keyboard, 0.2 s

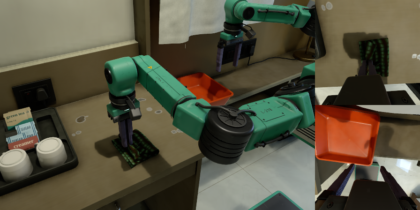R 277 464 975, 0 100 0, 85 0 52, 80. L -93 528 595, 1 100 1, 83 -1 56, 6. Camera 644, 0 56 83, 100 0 0

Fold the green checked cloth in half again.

L> a6 f10 s4 z34
